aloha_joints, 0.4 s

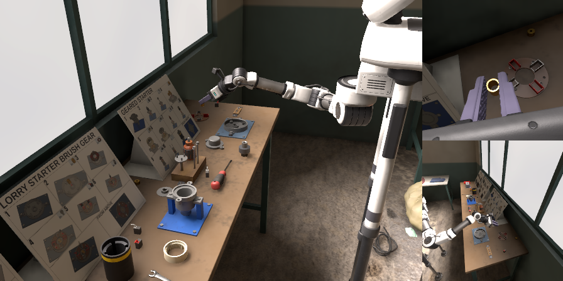R joints 68 73 -74 98 -128 59 30, 907 -186 116, 80 2 -60, -1 -100 -4, 17. Torso joints 564. Base. Camera 187 1330 793, 36 -81 -47, -92 -40 -3
[1.186, 1.276, -1.291, 1.717, -2.234, 1.030, 0.527, 0.15, 0.564, 0.000, 0.000, 0.000]

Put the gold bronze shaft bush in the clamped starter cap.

[1.437, 1.181, -1.378, 2.091, -2.366, 1.157, 0.648, 0.00, 0.564, 0.000, 0.000, 0.000]
